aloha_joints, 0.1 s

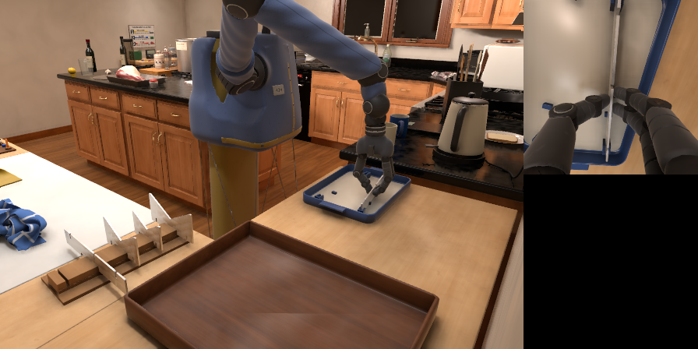R joints -47 136 37 119 -55 13 151, 693 -323 44, 8 3 -100, 99 9 8, 1, tips 0 -12 177, 15 12 178, -15 12 178. Torso joints 595. Base. Camera 1023 -1420 537, -53 76 -38, 82 57 1
[-0.824, 2.379, 0.642, 2.069, -0.959, 0.219, 2.633, 0.01, 0.000, -0.012, 0.177, 0.015, 0.012, 0.178, -0.015, 0.012, 0.178, 0.595, 0.000, 0.000, 0.000]

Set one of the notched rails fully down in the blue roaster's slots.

[-0.825, 2.378, 0.642, 2.069, -0.959, 0.219, 2.633, 0.05, 0.000, -0.016, 0.176, 0.015, 0.016, 0.178, -0.015, 0.016, 0.177, 0.595, 0.000, 0.000, 0.000]
